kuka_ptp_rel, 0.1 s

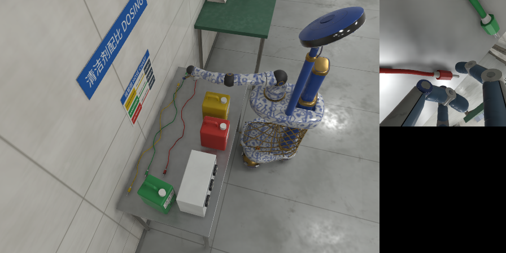R joints -22 88 -70 45 44 69 77, 699 -107 817, 1 -50 -87, 2 -87 50, 46, tips 0 29 102, 28 16 146, -28 16 146. Torso joints 534. Base. Camera 168 1367 2559, 22 -48 -85, -95 -30 -8

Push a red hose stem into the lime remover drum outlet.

PTP_REL {A1 0.24, A2 0.10, A3 0.03, A4 -0.46, A5 -0.03, A6 0.28, A7 0.22}
GRIP(46.0)
